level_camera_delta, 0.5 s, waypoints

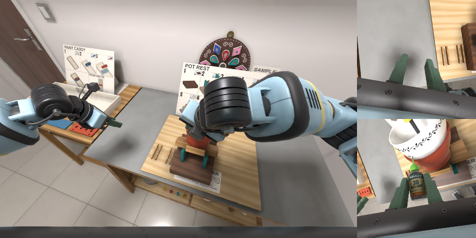R 48 326 262, -14 87 47, 84 35 -40, 29. L -249 390 348, 32 85 43, 81 -1 -59, 34. Base. Head 0 47. Camera 1345, 0 73 68, 100 0 0

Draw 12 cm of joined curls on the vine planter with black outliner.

R497500501500499500499 L501500499 B500500500
